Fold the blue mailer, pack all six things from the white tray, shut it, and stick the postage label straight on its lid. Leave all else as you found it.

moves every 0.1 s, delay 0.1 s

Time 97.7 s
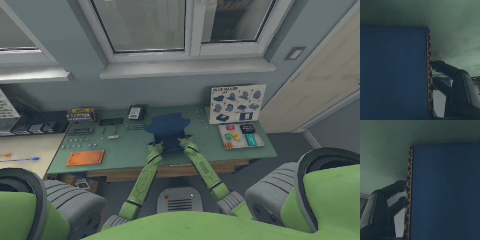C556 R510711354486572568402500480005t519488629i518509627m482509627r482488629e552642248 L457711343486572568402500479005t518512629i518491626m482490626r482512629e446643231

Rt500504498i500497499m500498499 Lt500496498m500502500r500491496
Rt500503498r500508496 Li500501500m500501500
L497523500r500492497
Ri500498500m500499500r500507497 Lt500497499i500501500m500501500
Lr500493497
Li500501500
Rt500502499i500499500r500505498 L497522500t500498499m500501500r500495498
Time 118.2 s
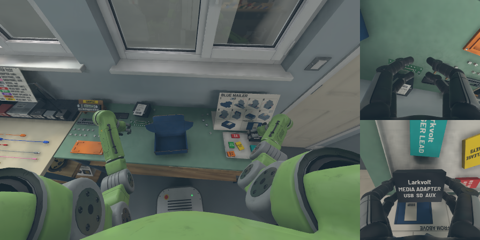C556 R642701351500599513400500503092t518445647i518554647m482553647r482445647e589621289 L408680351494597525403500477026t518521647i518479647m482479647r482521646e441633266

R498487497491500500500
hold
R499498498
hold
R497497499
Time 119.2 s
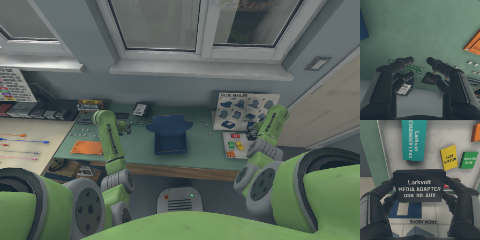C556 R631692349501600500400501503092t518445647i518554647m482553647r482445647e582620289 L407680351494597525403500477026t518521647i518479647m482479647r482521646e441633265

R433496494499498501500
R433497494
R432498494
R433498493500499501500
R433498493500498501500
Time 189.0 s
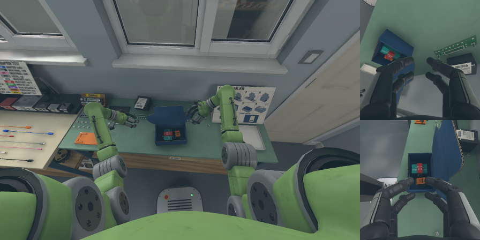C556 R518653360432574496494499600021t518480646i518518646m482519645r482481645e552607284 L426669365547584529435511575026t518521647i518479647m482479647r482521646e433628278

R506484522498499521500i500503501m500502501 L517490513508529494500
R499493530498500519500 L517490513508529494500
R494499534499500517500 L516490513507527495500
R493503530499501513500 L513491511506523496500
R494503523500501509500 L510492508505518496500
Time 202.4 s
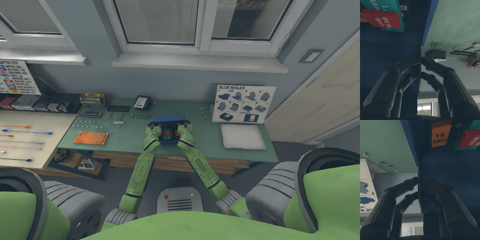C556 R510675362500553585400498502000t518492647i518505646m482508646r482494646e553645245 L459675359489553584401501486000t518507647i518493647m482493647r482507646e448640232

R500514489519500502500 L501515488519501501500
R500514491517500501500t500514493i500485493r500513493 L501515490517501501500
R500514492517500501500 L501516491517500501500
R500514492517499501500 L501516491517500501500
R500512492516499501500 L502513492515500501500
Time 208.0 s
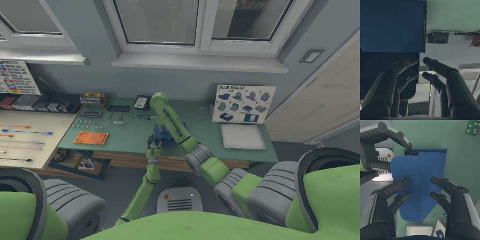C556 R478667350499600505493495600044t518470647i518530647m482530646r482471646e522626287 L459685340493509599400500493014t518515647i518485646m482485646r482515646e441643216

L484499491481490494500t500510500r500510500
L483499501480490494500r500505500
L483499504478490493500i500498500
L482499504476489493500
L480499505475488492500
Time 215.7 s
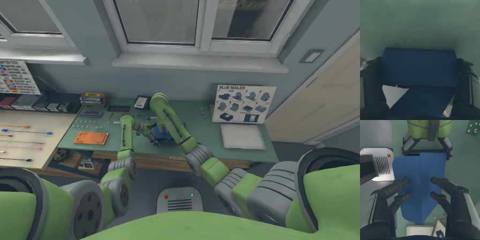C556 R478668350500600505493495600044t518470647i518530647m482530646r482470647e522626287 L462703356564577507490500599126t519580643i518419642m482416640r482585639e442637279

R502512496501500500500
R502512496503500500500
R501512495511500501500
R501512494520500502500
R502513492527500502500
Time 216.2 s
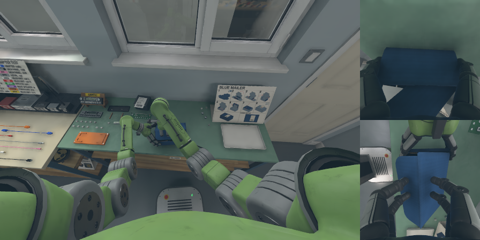C556 R478673349499599511494489599044t518470647i518530647m482530646r482470647e524630282 L462703356564577507490500599126t519580643i518419642m482416640r482585639e442637279

R502514492529500502500r500501500
R502515493529500502500t500501499
R502515495528500502500 Li500509504r500487506
R502513496524499502500
R501511497518499502500r500502500
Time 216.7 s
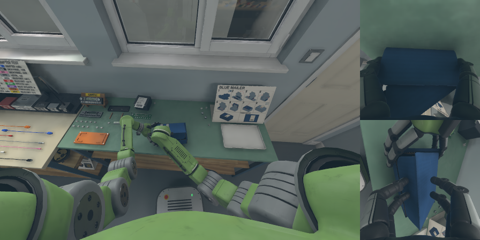C556 R478680347497584555495445584044t518470646i518530647m482530646r482469646e536642262 L462703357564577507490500599126t519581643i518420642m482416640r482585639e442637280

R501507498511499501500i500498499m500499500
Rt500503500i500493498m500493499r500507499
Rt500505499i500491498m500491498r500509498
Ri500492499
R500499501t500504500i500494499m500495499r500508499 Lt499490504i500508504
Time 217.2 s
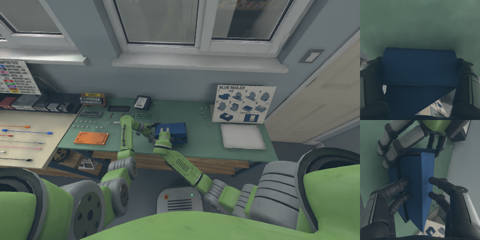C556 R478683346496574567495432574035t518473645i518524645m482525645r482472646e541645256 L462703357564577507489500599126t519581643i518420642m482416640r482585640e442637280

hold
Rt500501501i500499500m500500501r500504500
Rt500499501i500501501m500501501r500502500
Rt500498500i500502501m500503501r500501500
R501504499503501501500t500498500i500502501r500499500
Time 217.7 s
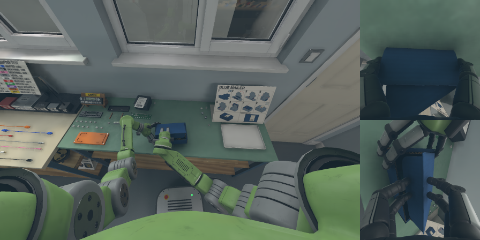C556 R478682346495574568495432573031t518475646i518522645m482522645r482474646e541645256 L462703357564577507489500599126t519580643i518419642m482416640r482585640e441637280

R501509496506501501500i500502500m500503500
R501512493503500500500t500499500i500502500
R501512492495499500500m500501500 Lt499489504r501489506
R501509493486500499500
R501506494480500499500
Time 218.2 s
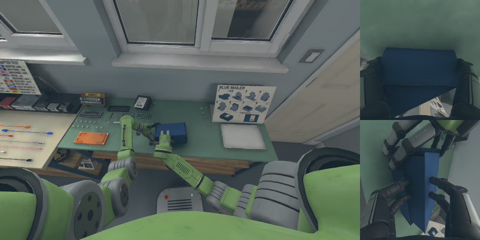C556 R478687344495574567495433574039t518472646i518527646m482527646r482472646e543645255 L462703357564577507489500599126t518580643i518419642m482416640r482585639e441637280

R501505494475500498500t500498501i500503501m500503501r500498501
R501505495472500498500
R500505497471500498500i500502500m500502500
R500505498472500498500r500499500
R501506499476499498500
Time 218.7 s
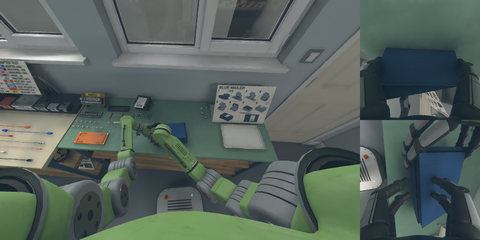C556 R478690341498596529494471596046t518470647i518532647m482532647r482471647e534641266 L462703357564577507490499599126t518580643i518419642m482416640r482586639e441637280

R501509499481499498500m500497500 Li500508503r500486506
R501512498487500499500i500497500
R501514496492500499500i500496501m500496501
R501514496
R501510497m500495501 Lt500489504i500505502r500488506
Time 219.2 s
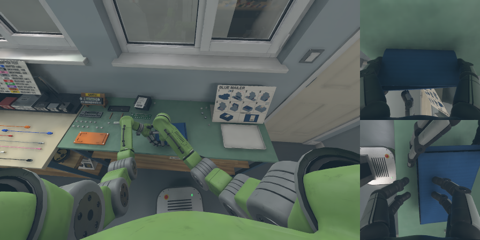C556 R479692340499600507494493600046t518470647i518533647m482532646r482470647e528636276 L462703357564576507490499600126t518580643i518420642m482414639r482585639e441637280

Ri500496500
Ri500496500m500497501
hold
hold
Rm500496500 L501499499500500500500i500506503m500516508
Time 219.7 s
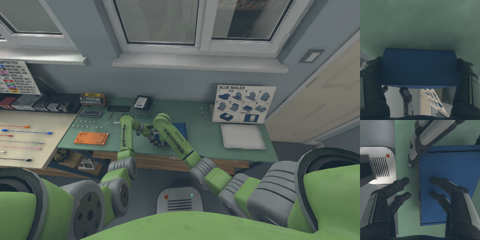C556 R479692340500600507493493600042t518470647i518529647m482531647r482470647e528636276 L462703356564576507490499600126t518579643i518419642m482414639r482585639e442637279

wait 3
Ri500500499
Ri500501500 Li500507503m500518508r500489505
hold
hold
Ri500501500m500496499
Rt500505500i500496500m500493500r500505500 Lt500494502i500504502m500510505r500494503
Rt500511500i500490500m500489500r500510500 Lt500499500i500501500m500502501r500499501
R502498497t500508500i500489500m500488500r500511500 Lt500501500i500499500m500499500r500501500
R503485498499502500500t500506500i500495500r500505500 Lt500501499i500498499m500499499r500501499
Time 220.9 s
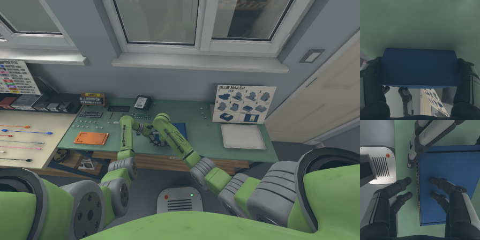C556 R478692340500600507493493600030t518478647i518524647m482528647r482477647e528636276 L462703356564576507490499600126t519581642i518419642m482413638r482586638e441637279

R508475501499507501500t500503500i500496500m500494500r500504500 Lt500502499i500498499m500499499r500501499
R517475506500516502500t500504499i500496499m500497499r500504499 Lt500502498i500498498m500499499r500501499
R527483509500524503500t500501500i500498500m500499500r500502500 L498496499t500509494i500492494m500493496r500507496
R531486511501528503500m500499500 L493490498i500492494m500493495r500508495
R532486512501529502500r500499500 L487482497t500507495m500496497r500505496
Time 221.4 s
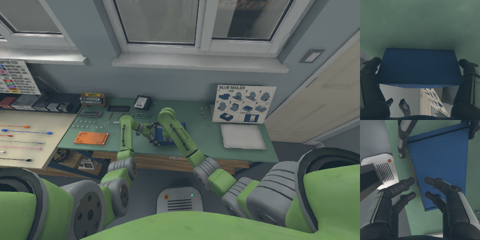C556 R487682342498600506519494598019t518482647i518517646m482518647r482483646e531635276 L461702356564576507490499600126t519587638i518413638m482407635r482591635e442637279

R531487511501529502500 L481476497i500496498m500501500r500501499
R531486511501529502500 L477470497499500500500i500498499r500498501
R530487510501528503500 L473463497
R530486511501529503500 L473461497t500501500
R531487511501529502500 L477466497
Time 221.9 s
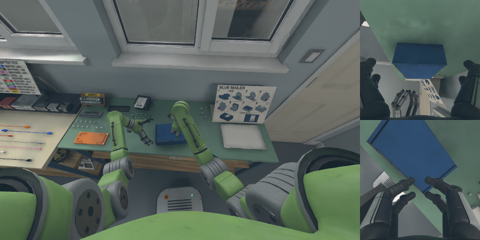C556 R501676348497600509561495579019t518482647i518518646m482518647r482482646e537633275 L451689355564577507489500599126t519592634i518408634m482407634r482593634e438635278

R532487511501529502500e508498503 L483475497
R531487511501528502500e508499504 L492487498
R531487510501528502500
R530487511501528502500
R528488509501526502500
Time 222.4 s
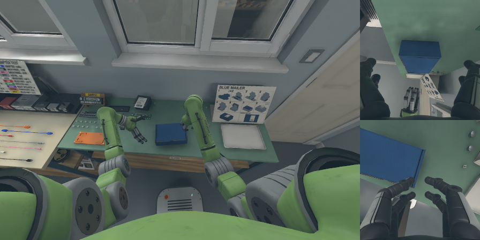C556 R518669354498599512594498534020t518482647i518518646m482518647r482482646e541631276 L444679354564577506490500599126t519593634i518408634m482408634r482593634e435632279

R523490507501521502500 L500499499
R516492505501515501500 L500499499
R508496502
hold
hold
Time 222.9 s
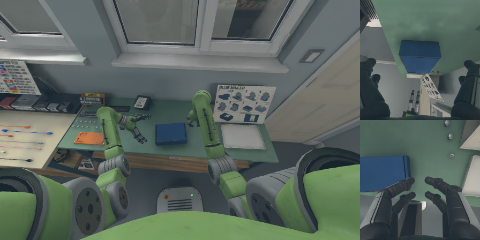C556 R526665357499599514600500507020t518482647i518518646m482518647r482482646e543629278 L444679354564577506490500599126t519593634i518408634m482408634r482593634e435632280

hold
Lt500499500m500500501
Lt500496503i500504503m500504503r500496503
Lt500490508i500510508m500511508r500490508
Lt500485510i500516510m500516510r500484510
Lt500486508i500515509m500515509r500485509
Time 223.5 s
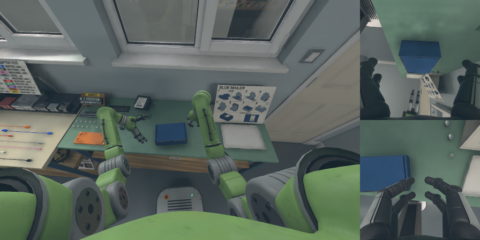C556 R526666357499599514600500507020t518482647i518518646m482518647r482482646e543629278 L444679354564577506490500599126t519588638i518411637m482411637r482589637e435632280

Lt500491505i500510506r500490506
hold
hold
hold
L497497504498495496500t500496500i500505500m500506500r500495500
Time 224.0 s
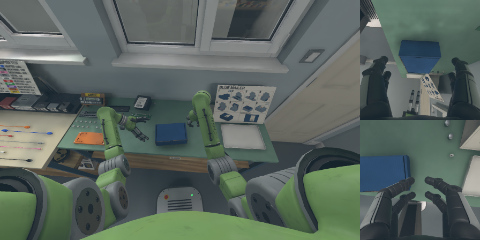C556 R526666357499599514600500507020t518482647i518518646m482518647r482482646e543629278 L444679354564577506490500599126t519574647i518425647m482426646r482575646e435632280

L494495509496489491500t500490500i500510500m500511500r500489500
L490494513494484485500t500489500i500511500m500512500r500489500
L488493516492481482500t500491500i500511500m500512500r500489500
L486492517491478481500t500493500i500511500m500512500r500489500
L486491518491477481500t500494500i500511500m500512500r500489500
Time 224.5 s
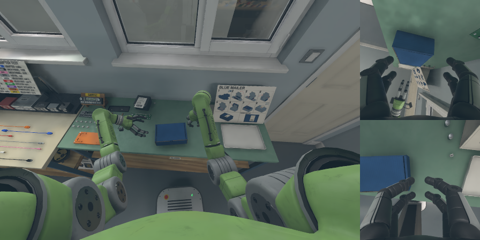C556 R526666357499599514600500507020t518482647i518518646m482518647r482482646e543629278 L440677360575564514471513595108t519562647i518438647m482440647r482562647e430629283

R501499499 L487492517492477480500t500494500i500511500m500512500r500489500
L487492518492478480500t500494499i500511499m500512500r500489499
L487492518492478480500t500493499i500511499m500512500r500489499
L487491518491478481500t500492500i500512500m500512500r500488500
L489492517491477481500t500491500i500512500m500512500r500488500
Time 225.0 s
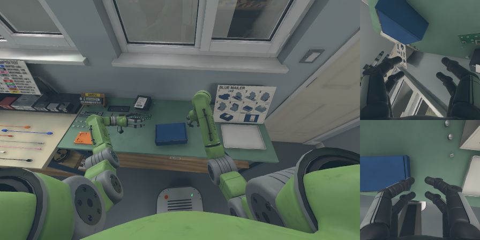C556 R526665357499599514600500507020t518482647i518518646m482518647r482482646e543629278 L433672371584540538447542574080t519551647i518455646m482458647r482544646e423627285

L489492517491477480500t500491500i500512500m500512500r500488500
L489492517491477480500t500491500i500512500m500512500r500488500
L489491518492477480500t500489500i500512500m500512500r500488500
L489491517492477480500t500488500i500511500m500505500r500489500
L490491518491477480500t500488500i500505500m500505500r500495500
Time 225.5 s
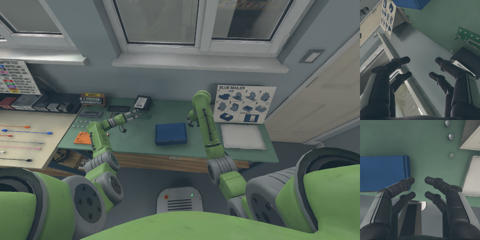C556 R526665357499599514600500507020t518482647i518518646m482518647r482482646e543629278 L427668381574520565444572541048t519537647i518473646m482476647r482527646e424630281

L490491518491478480500t500488500i500504500r500496500
L491491518491478480500t500499499i500503499m500504499r500497499
L490490518491477481500t500497499i500510498m500509498r500490498
L491490518491477481500t500495500i500501500m500501500r500499500
L491490518492477481500t500496500i500501500m500502500r500499500
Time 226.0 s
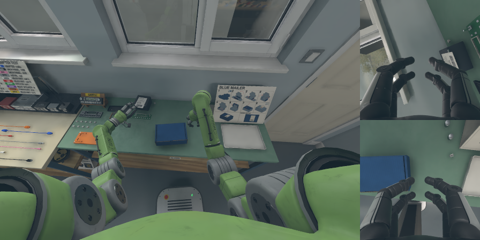C556 R526665358499599514600500507020t518482647i518518646m482518647r482482646e543629278 L420663392549511587465593508027t519525646i518482646m482483646r482518646e430634276

L491490517492478481500t500500501i500496501m500496501r500504501
L492491515493481484500t500501500i500499500m500498500r500501500
L495492512495485488500t500498501i500498501m500497501r500502501
L498495506497492493500t500498500
Lt500498500
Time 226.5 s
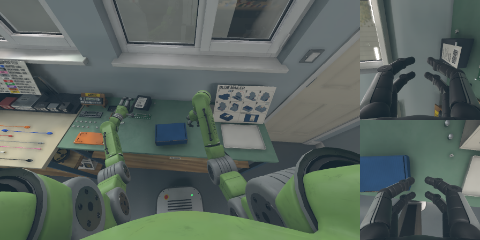C556 R526665358499599514600500507020t518482647i518518646m482518647r482482646e543629278 L414659401520513597495599487023t519521647i518482646m482482646r482518646e436634273

L501498499500499500500
hold
hold
hold
hold
hold
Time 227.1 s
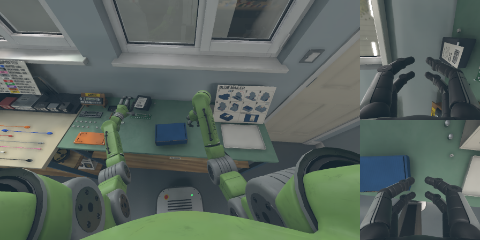C556 R526665358499599514600500507020t518482647i518518646m482518647r482482646e543629278 L414659402518514597498599486022t519519647i518481647m482481647r482519647e437634273

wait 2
R501502499e500503501 L501501499e500501501
R501508499e500510501 L501507499e500508501
R501517499e500517501 L501516499e500516501
R500523499e500522500 L501523499e499521501
R500525499e500523500 L500525499e499522502
R500524499e500523500 L500524499e499523501
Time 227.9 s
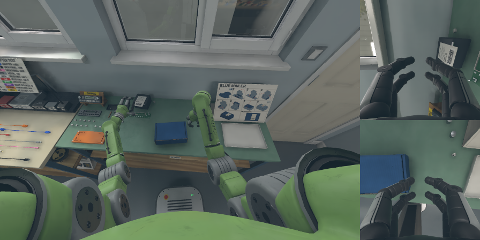C556 R526666358499599514600500507020t518482647i518518646m482518647r482482646e543629278 L414660402518514597498599486022t519519647i518481647m482481647r482519647e436634273

R501522499e500523501 L500521499e500523501
R501516499e500521502 L501516499e500522500
R501508499e500513502 Le500513500
hold
hold
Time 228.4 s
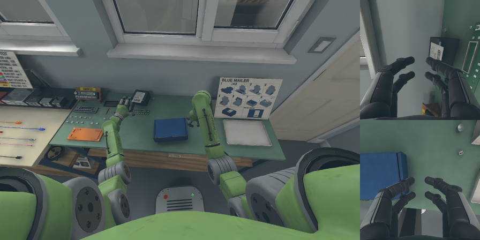C556 R526665357499599514600500507020t518482647i518518646m482518647r482482646e543629278 L414659402518514597498599486022t519519647i518481647m482481647r482519647e437634273

hold
hold
L501512502
L501526506
L501538509
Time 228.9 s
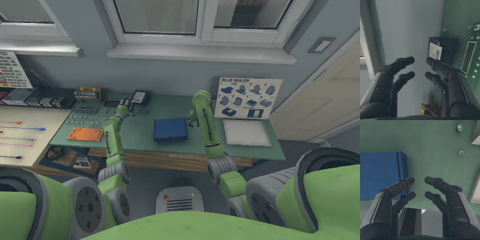C556 R526665358499599514600500507020t518482647i518518646m482518647r482482646e543629278 L414662402518514597498599486022t519519647i518481647m482481647r482519647e436634274

L501541512
L503533517
L504519521
L505507521
L504502518
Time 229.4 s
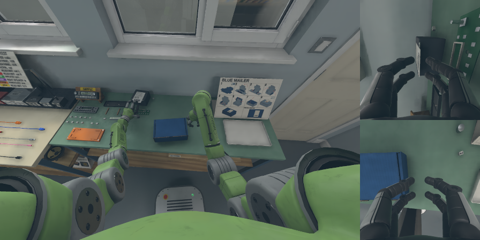C556 R526666357499599514600500507020t518482647i518518646m482518647r482482646e543629278 L415678411518513598498599487022t519519647i518481647m482481647r482519647e432632286

L503499511
hold
hold
hold
hold
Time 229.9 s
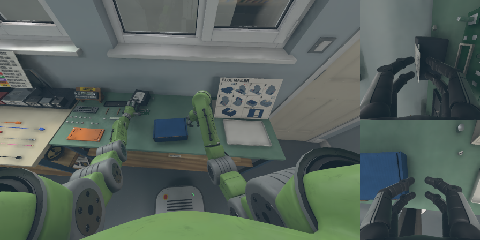C556 R526665357499599514600500507020t518482647i518518646m482518647r482482646e543629278 L416678415518514597498599486022t519519647i518481647m482481647r482519647e430628294

hold
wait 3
Lt500495500i500505500m500506500r500495500
hold
Lt500495500i500505500m500506500r500495500
Lt500495500i500506500m500506500r500495500
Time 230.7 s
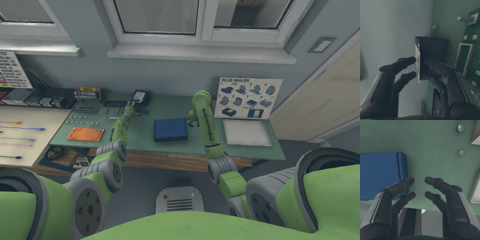C556 R526665357499599514600500507020t518482647i518518646m482518647r482482646e543629278 L416678415518514597498599486014t519515647i518485647m482486647r482515647e430628294

Lt500495500i500505500m500506500r500495500
Lt500495500i500506500m500506500r500495500
Lt500495500i500506500m500506500r500494500
Lt500495500i500506500m500501499r500494500
Lt500499500i500503499m500505498r500497499
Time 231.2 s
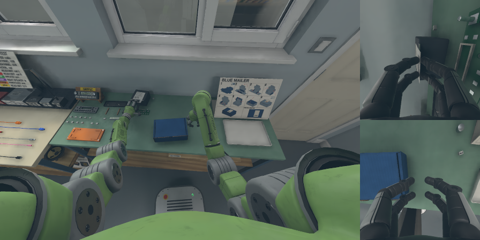C556 R526665357499599514600500507020t518482647i518518646m482518647r482482646e543629278 L416678415518514597497599486000t519507647i518492647m482492648r482508647e430628294

Lt500497498i500507496m500509496r500495497
hold
hold
Lm500507497
hold
hold
Li500505498
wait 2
L500498498
L500496498
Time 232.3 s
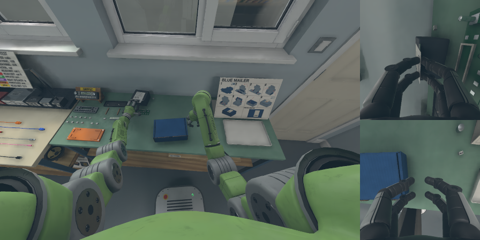C556 R526666357499599514600500507020t518482647i518518646m482518647r482482646e543629278 L416678415518514597497599486000t519506646i518493646m482493647r482506646e430627294

L500493498
L500490498
L500488497
L500485496
L500482494
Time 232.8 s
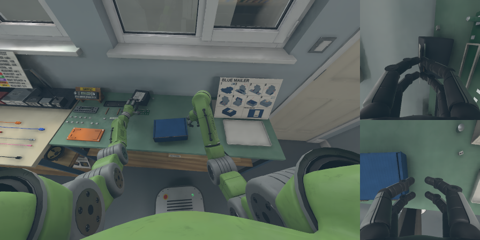C556 R526666357499599514600500507020t518482647i518518646m482518647r482482646e543629277 L416674415518514597498599486000t519506646i518493646m482494647r482507646e431629291

L500479494
L501482495
L501485497
L501491498
hold
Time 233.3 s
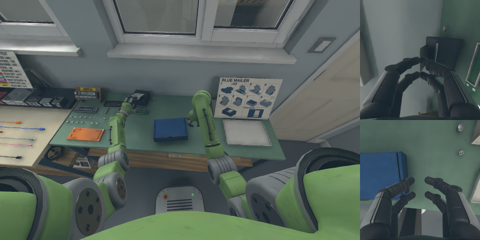C556 R526665358499599514600500507020t518482647i518518646m482518647r482482646e543629278 L415666413517514597498599486000t519506646i518493646m482494647r482507646e433631285

hold
hold
R501497499 L501497499e499496503
R501491499e500491501 L501490499e499488503
R501482499e500483501 L501481499e499480503
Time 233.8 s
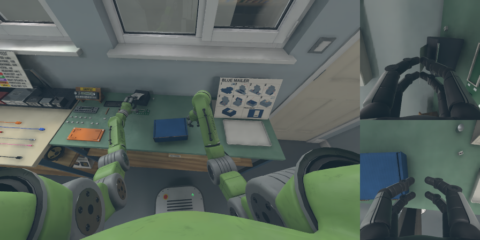C556 R526666357499599514600500507020t518482647i518518646m482518647r482482646e543630278 L415666413518514597498599486000t519506646i518493646m482494647r482507646e433632285

R500475499e500476501 L501475498e499474502
R500471499e500473501 L501471498e499473501
R501471498e500473502 L500470499e500474501
R501474499e500475501 L500473499e499476501
R501480499e500478501 L501479499e499476503
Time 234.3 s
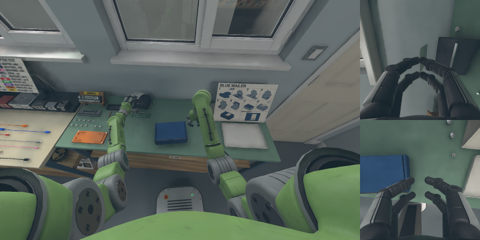C556 R526664357499599514600500507020t518482647i518518646m482518647r482482646e543630278 L415665413518514597498599486000t519506646i518493646m482494647r482507646e433632285

R500488499e500486500 L501487499e499483503
hold
hold
hold
hold
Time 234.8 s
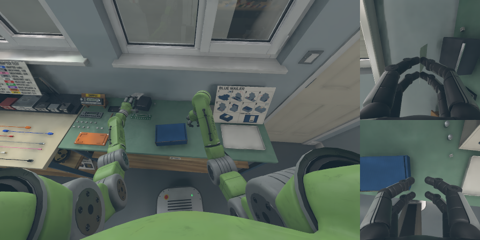C556 R526665357499599514600500507020t518482647i518518646m482518647r482482646e543629278 L415666413518514597498599486000t519506646i518493646m482494647r482507646e433630285

R501499499
L505499499
L513501500500499500500
L525504500499498500500
L537506498499496501500
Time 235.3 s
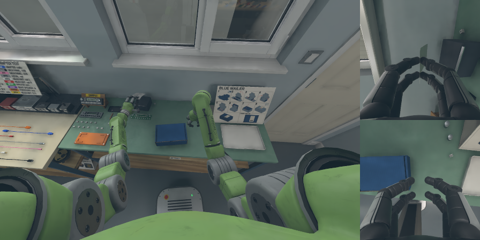C556 R526665357499599514600500507020t518482647i518518646m482518647r482482646e543629278 L419667413517514598498599486000t519506646i518493646m482494647r482507646e434631285

L547508495499495501500
L552508491499495501500
L553507487499495501500
L553507482500494500500
L552506477500495500500
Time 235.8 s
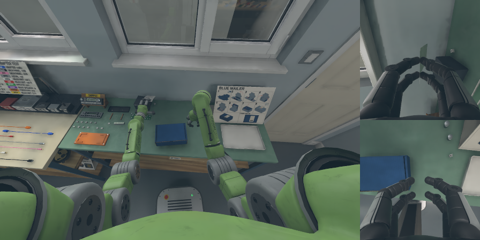C556 R526665357499599514600500507020t518482647i518518646m482518647r482482646e543629278 L442671410508517598497599483000t519506646i518493646m482494647r482507646e446636276

L550505472500495500500
L548504468500496500500
L547504463500496500500
L544503460500496500500t500496498m500505498
Re500499501 L541504457500497500500e501511468
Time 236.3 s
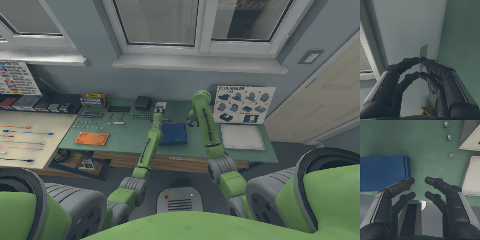C556 R526665358499599514600500507020t518482647i518518646m482518647r482482646e543629278 L467674394500518598499598482000t519506646i518493646m482494647r482507646e453642260

L537504454501497500500
L534504450
L530502448501498500500
L526502447500498500500
L520501448
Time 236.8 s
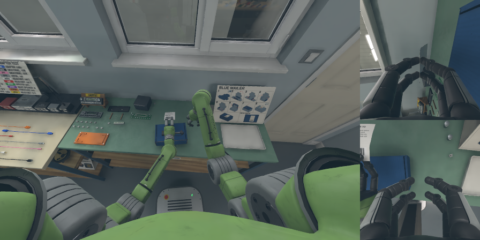C556 R526664358499599514600500507020t518482647i518518646m482518647r482482646e543628278 L485676369495518598500598482000t519506646i518493646m482494647r482507646e451645244

L515501450501499499500
L510500459
L506499471
L503499483
L501500493
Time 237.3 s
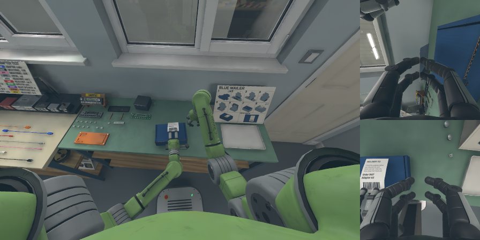C556 R526664358499599514600500507020t518482647i518518646m482518647r482482646e543628278 L491676348494518598501598482000t519506646i518493646m482494647r482507646e442644235

hold
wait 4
L500500499
hold
hold
hold
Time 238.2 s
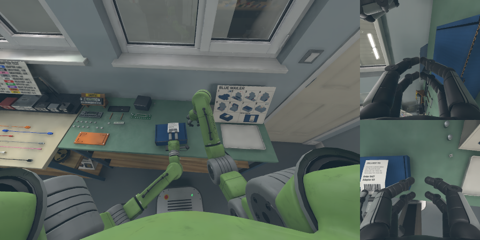C556 R526664358499599514600500507020t518482647i518518646m482518647r482482646e543628278 L491676347494517598501598483000t519506646i518493646m482494647r482507646e441644235

R493502501 L500502499
R485504503499500500500 L500505499r500494497
R477507504497500500500 L500509499
R472508506497500500500 L500511499
R467510507497500500500 L499513499
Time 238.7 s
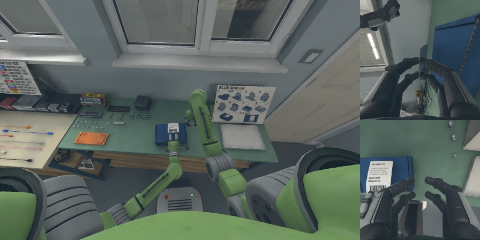C556 R522666359499599513600500507020t518482647i518518646m482518647r482482646e541627281 L491678347494517598501598483000t519506646i518493646m482494647r482506646e441644235

R463511508496500500500 L499512499
R462512508496500500500 L500510498499500500500
R461512508496500500500 L501508497498500500500
R462512507497500500500 L500508496496500500500
R463513507497500500500 L500507496493500499500
